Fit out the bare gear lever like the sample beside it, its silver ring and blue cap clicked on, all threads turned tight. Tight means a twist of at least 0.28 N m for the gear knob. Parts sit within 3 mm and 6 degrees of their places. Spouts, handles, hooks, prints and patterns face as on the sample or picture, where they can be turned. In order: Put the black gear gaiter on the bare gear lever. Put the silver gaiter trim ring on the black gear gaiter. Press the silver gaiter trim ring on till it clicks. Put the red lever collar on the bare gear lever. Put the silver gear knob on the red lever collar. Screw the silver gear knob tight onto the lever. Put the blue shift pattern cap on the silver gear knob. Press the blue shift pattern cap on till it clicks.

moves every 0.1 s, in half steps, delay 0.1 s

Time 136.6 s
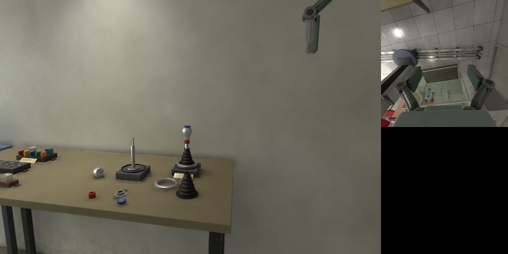C510 R554490327500600500594500465096e531441324

hold
R494504513
R483510533
R470522562500502500500
R457536588500504500500
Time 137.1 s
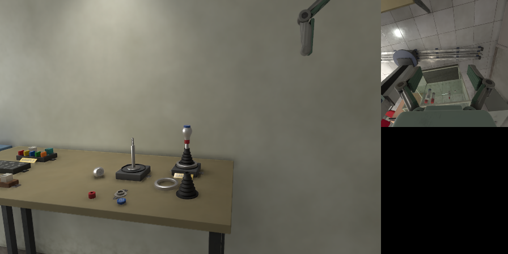C510 R552492332500600500594500465096e528442328

R449548603
R447556608500504500500
R447558608500504500500
R447560608500504500500
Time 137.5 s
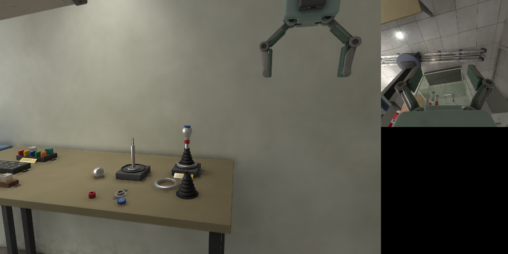C510 R543500349500600500593500463096e520450343

R447562610500504500500
R447562608500504500500
R447562608502504499500
R446564606502504499500
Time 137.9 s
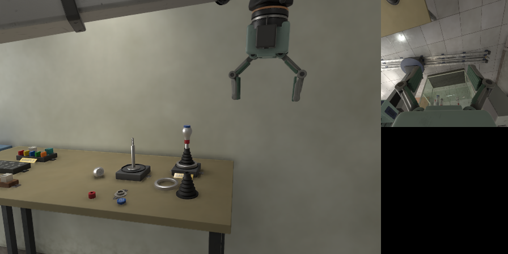C510 R535510365500600499592500461096e513457356

R447562608502504499500
R448564607500504500460
R448566605501504502460
R448566605501504502460
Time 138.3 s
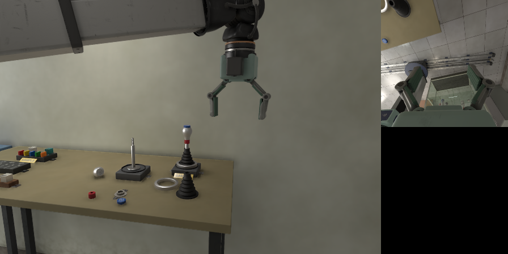C510 R527520383500600500591500459096e505467371

R448568605500504500460
R448566605500504500475
R447568603
R447570603502504499500
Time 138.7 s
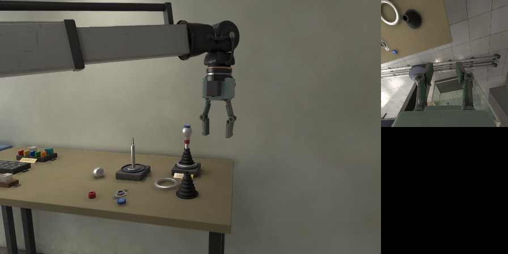C510 R518532401500600499590500457051e497477387

R449570603502504499500
R449572603
R450572600500504500500
R450576600501504502500
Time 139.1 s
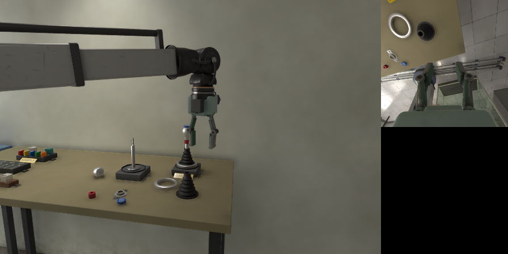C510 R508545420500600500589500454051e488490406

R455578594500504500500
R458578585500504500500
R467568565
R476554543
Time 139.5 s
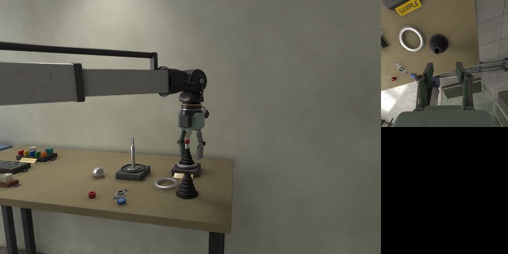C510 R502557434500600499588499453051e483499417

R488534523503502501500
R497518509
hold
R500502500500500500500
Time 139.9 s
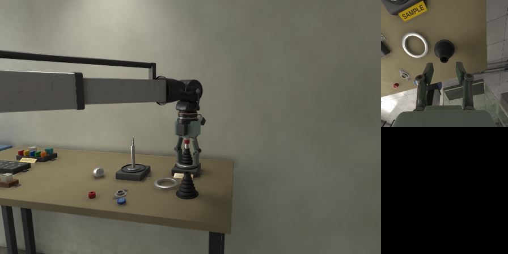C510 R499563438500600500588500452051e481506422

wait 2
R500520500
R500538500
R501550502
R501548502
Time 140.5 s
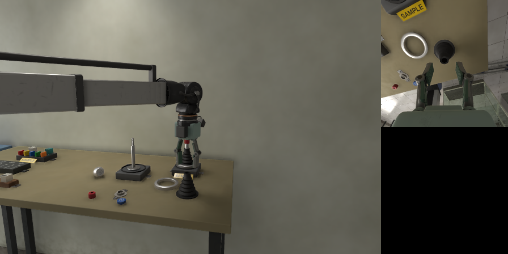C510 R499565438500600500588500452051e480508422

R501538502
R500526500
R500514500
hold
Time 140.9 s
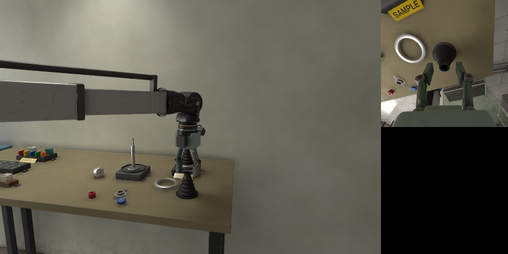C510 R499572438500600500588500452051e481514422

hold
R500500500500500500463
hold
hold
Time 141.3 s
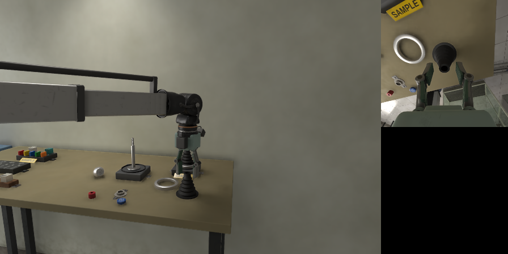C510 R499573438500600500588500452050e481515422

hold
hold
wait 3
R499474503
R495446504
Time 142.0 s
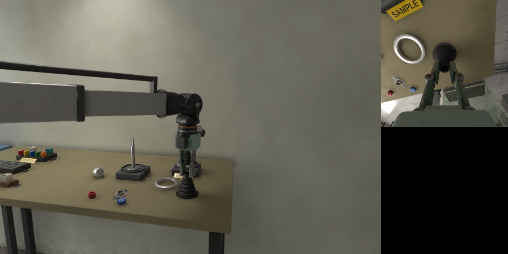C510 R499573438500600500588500452022e481514422

R478414516
R461398527
R440394542
R429398553
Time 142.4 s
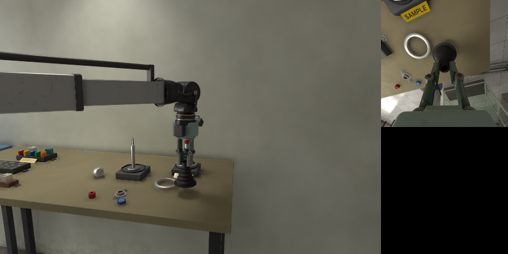C510 R497561440500600500588500452022e478505424

R418408558
R412418564
R406424566
R405430569
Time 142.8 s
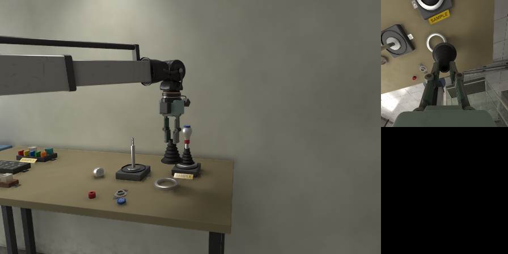C510 R484545450500600500588500452022e466490432

R401436572
R399442573
R396446576
R396454576
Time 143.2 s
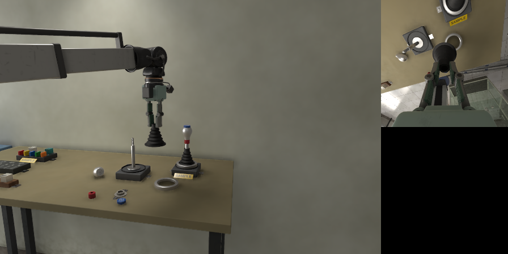C510 R465533463500600500588500452022e448478445

R398468573
R406484566
R428502551
R456514533
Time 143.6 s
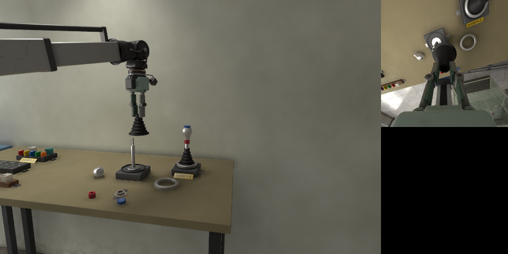C510 R450528474500600500588500452022e436475453

R480516515
hold
hold
hold
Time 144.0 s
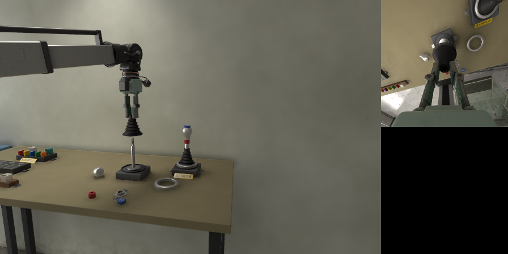C510 R444530478500600500588500452022e431477457

R500500500
hold
R500514500
R499542503
R499570503
R499588503
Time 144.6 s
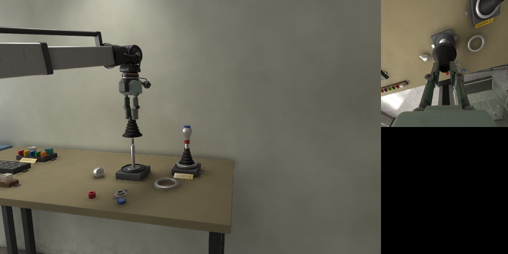C510 R444532478500600500588500452022e431479457

R500596500
R500598500
R500600500
R500600500
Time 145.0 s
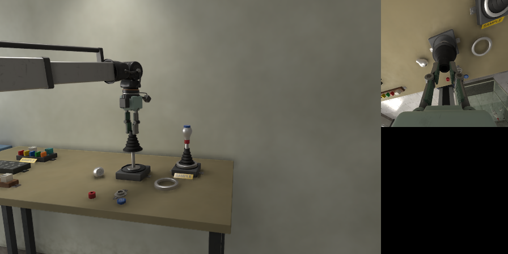C510 R444548478500600500588500452022e431492457

R500588500
R500568500
R500542500
R500522500
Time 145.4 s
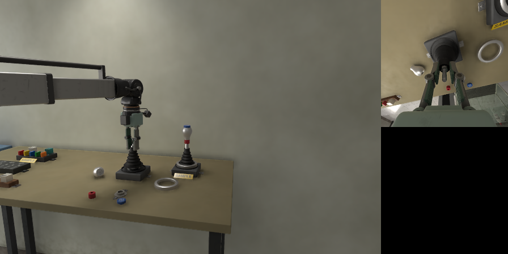C510 R444563478500600500588500452022e431506457

R500510500500500500519
hold
hold
hold
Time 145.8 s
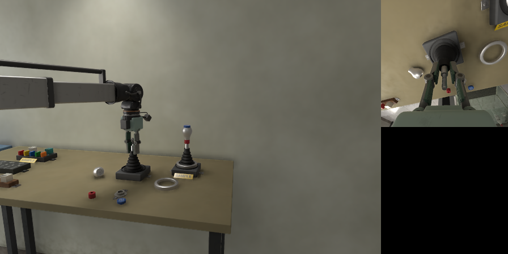C510 R444566478500600500588500452041e431509457

hold
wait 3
R500478500504500499540
R504452499509500495540
R516420491518500490540
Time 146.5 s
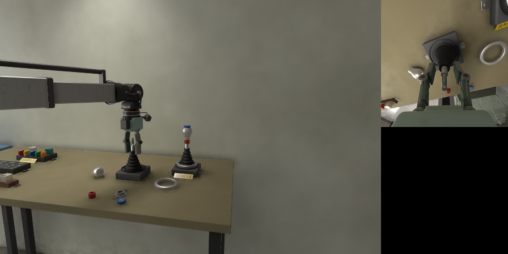C510 R444565478500600500588500452042e431508457

R532404481523500486540
R556416465527500485540
R579440453529500484518
R595480442530500484500
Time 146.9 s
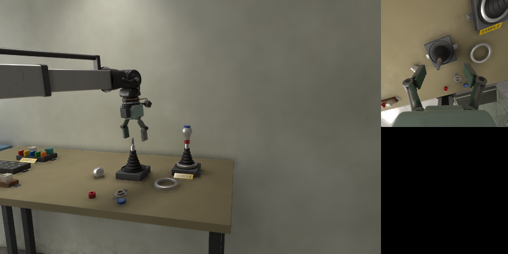C510 R448551476506599512588500452086e431496448

R600514440530500484500
R597544441530500484500
R592564445528500483500
R583580450530500482500
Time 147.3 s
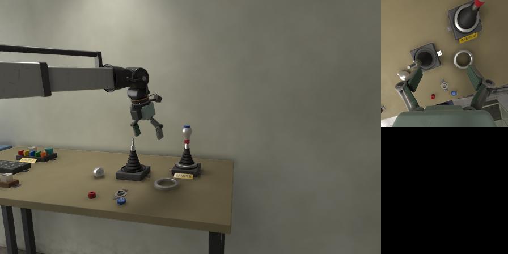C510 R467552465516594531588501452096e443501426

R574590455528500483500
R558596464529500484500
R542594474525502486500
R524576484519502488500
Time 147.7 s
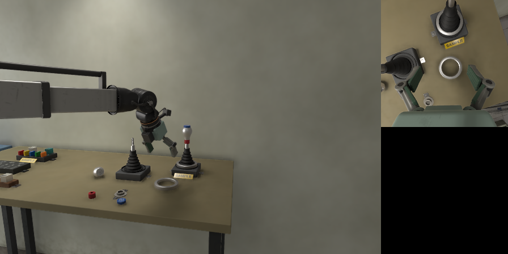C510 R478565459524587544588500452096e447515416

R512554492514502491500
R505528496
hold
hold
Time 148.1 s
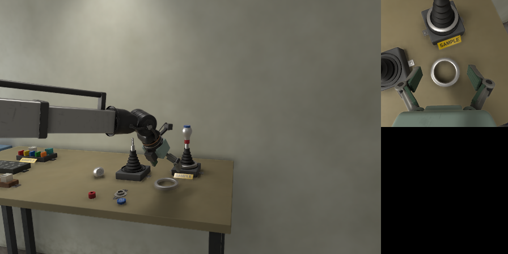C510 R481576457529580552587500451096e447527409

hold
R499518503
R499536503
R499552503
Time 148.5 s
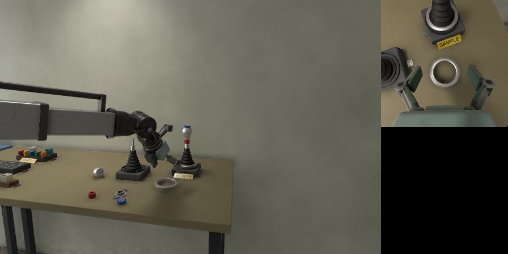C510 R481578457529580552587500451096e447528409

R500554500
R500546500
R500536500
R500528500
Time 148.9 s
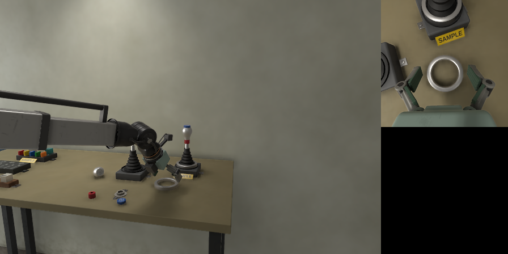C510 R481586457529580552587500451096e447535410

R500520500
R500512500
hold
hold
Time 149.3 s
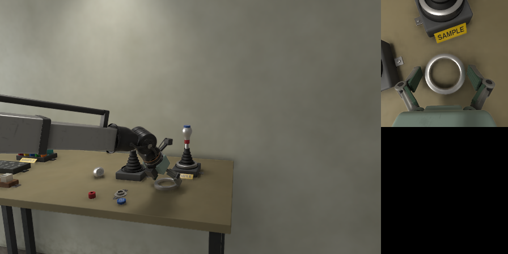C510 R481589457529580552587500451096e447538410

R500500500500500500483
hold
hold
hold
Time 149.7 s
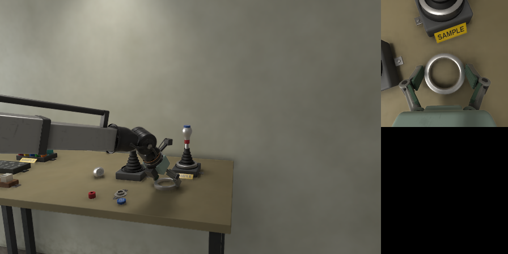C510 R481589457529580552587500451088e447539410

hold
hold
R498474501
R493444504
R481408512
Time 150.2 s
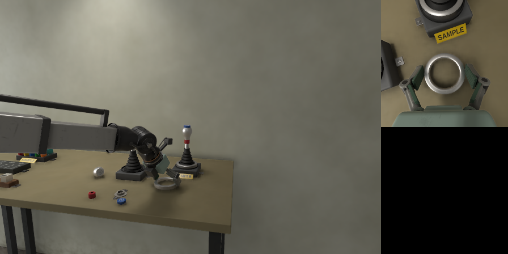C510 R480586457529580552587500451088e447536410

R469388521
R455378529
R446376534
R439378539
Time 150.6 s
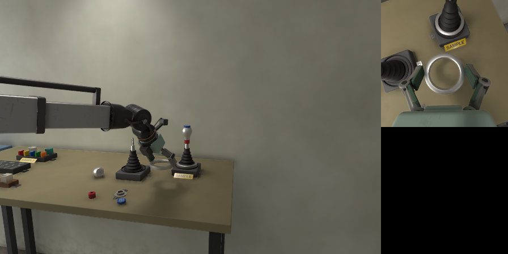C510 R474566461529580552587500451089e441519413

R436382542
R429390548
R422400552
R415424557
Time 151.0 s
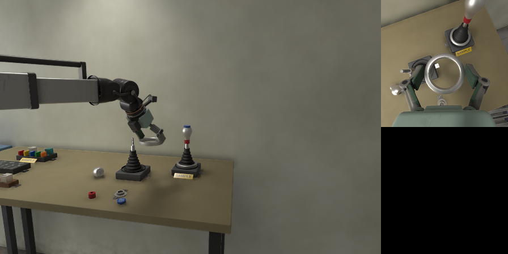C510 R464549468529580552587500451088e433506418

R412456558
R420514551
R436564542
R455606529
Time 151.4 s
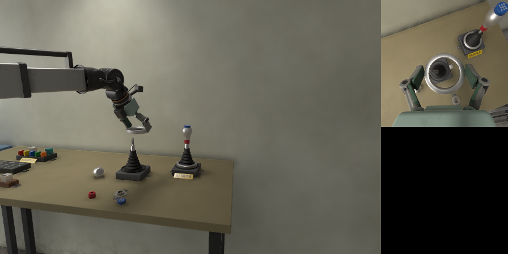C510 R450544477529580552587500451088e421498426

R472628517
R484632509
R493624504
R496598501
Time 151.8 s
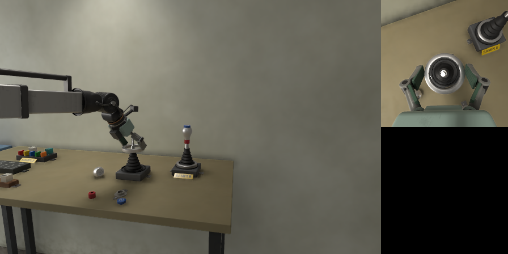C510 R445565480529580552587500451088e416515429

R499568498
R499536498
hold
R500504500
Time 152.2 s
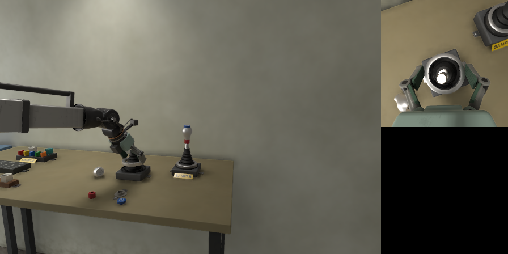C510 R445576480529580552587500451088e415527429

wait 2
R500510500
R500520500502500499500
R500526500
R500526500
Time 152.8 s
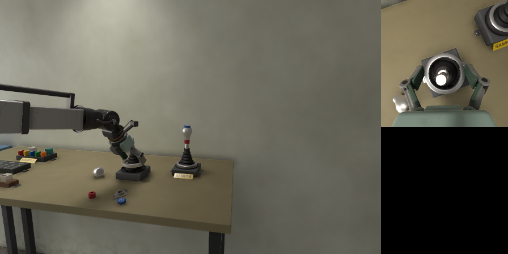C510 R445578480529580552587500451088e415528429

R500520500
R500516500500500500510
hold
hold
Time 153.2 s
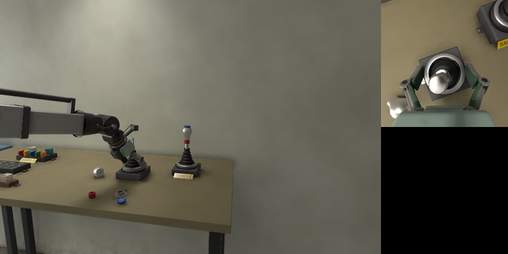C510 R445581480529580553587500451089e415532429

hold
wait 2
R497482497
R496466495
R496466493
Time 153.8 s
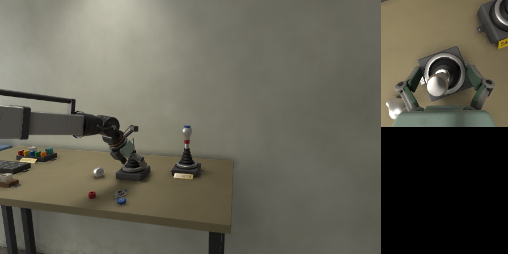C510 R445581480529580553587500451096e415530429

R496480493
hold
hold
R499500498500500500470
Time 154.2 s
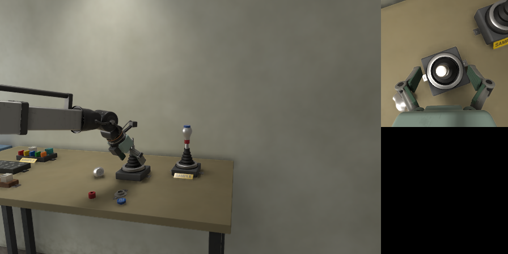C510 R444577479529580553587500451096e415528428

R500500500
hold
hold
hold
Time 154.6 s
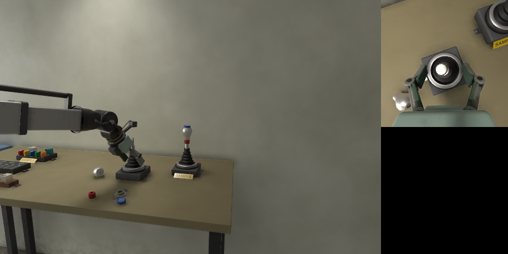C510 R444577479529580553587500451066e415528428

hold
R500502500
R500508500
R500516500
R500524500
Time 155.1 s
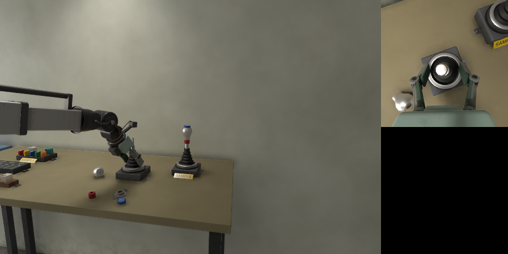C510 R444578479529580553587500451066e415529428

R500528500
R500536500
R500540500
hold
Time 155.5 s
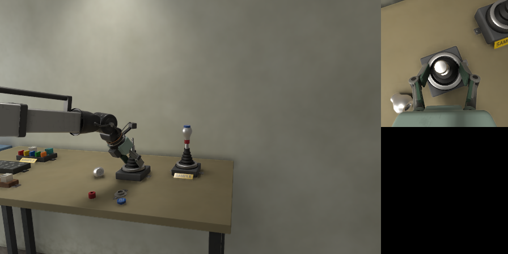C510 R444579479530578554587500451068e414530427

R500538500495500504497
R500538500495500504500
hold
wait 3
R500518500495500504510
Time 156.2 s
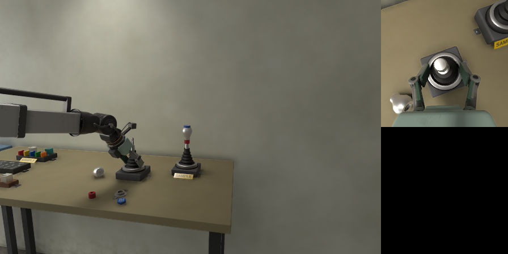C510 R444579479530578555587500451068e414531427

R499498496493500504503
R491480484489496506500
R483456466485492507500
R471452442478484511500
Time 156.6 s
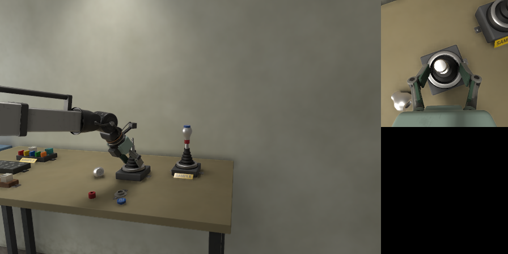C510 R443576477527581552588500453071e414527426

R461458420471478514500
R452470402467474515500
R449480395464472514475
R448492391463472514500
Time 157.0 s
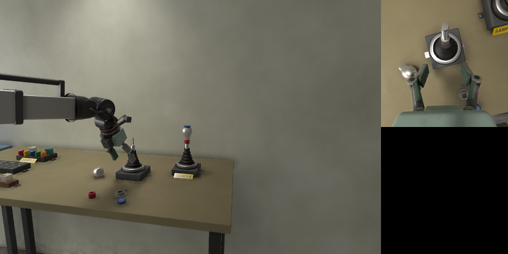C510 R436570462515591539594500465072e414517419

R448500391462472512500
R448510391461474510500
R450520392461474509500
R454534397462474506500
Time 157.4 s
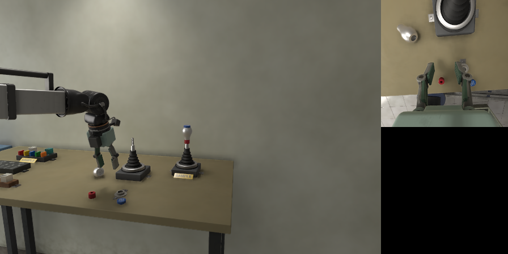C510 R427571444504598520598500481047e411514412

R460544408464474505500
R471546436470480504500
R483540461478486503500
R493528483
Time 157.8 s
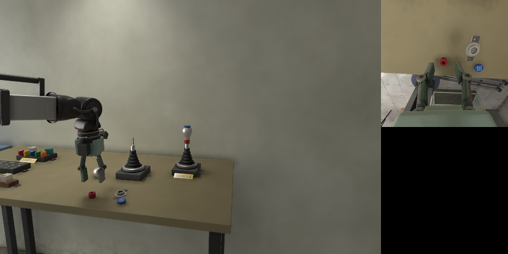C510 R422578431500600502600500493047e408519409

hold
hold
hold
R501516502
R501530502
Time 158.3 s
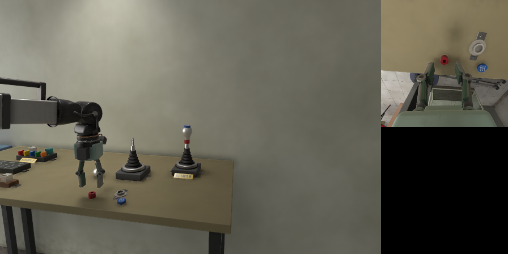C510 R421580430500600500600500494047e408520409

R501542502
R501540502
R500532500
R500522500
